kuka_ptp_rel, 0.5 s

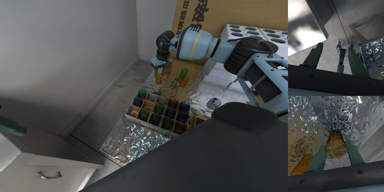R joints 119 47 -92 79 -91 85 35, 602 -336 71, 1 1 -100, 6 100 1, 43. L joints 127 57 -74 122 104 -106 69, 419 257 221, -1 1 -100, 2 -100 -1, 57. Torso joints 342. Base. Head -26 52. Camera 203 -33 475, 56 -27 -79, -43 -90 0

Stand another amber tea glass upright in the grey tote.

R: PTP_REL {A1 2.05, A2 0.21, A3 0.85, A4 0.42, A5 0.90, A6 2.56, A7 0.14}
R: GRIP(32.5)
L: PTP_REL {A1 0.02, A2 0.05, A3 0.02, A4 0.05, A5 0.03, A6 0.00, A7 0.01}
